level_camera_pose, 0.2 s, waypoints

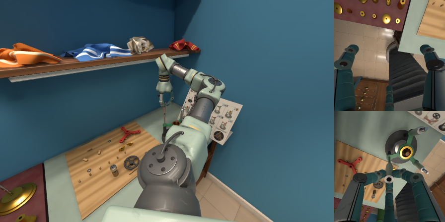R -14 349 633, 0 100 0, 63 0 -78, 16, tips 0 -17 146, 14 7 145, -13 7 145. L -423 309 -20, 0 100 0, 10 0 99, 142, tips 0 82 147, 71 -41 147, -71 -41 147. Base. Head -84 32. Camera 634, 0 53 85, 100 0 0
R497587408500600500563500422016t500500500i500500500m500500500 L394577245500600500510500599142t500500500i500500500m500500500 B500500500 E500500

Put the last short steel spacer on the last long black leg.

R497589408500600500563500422001t500511494i485492491m514492492
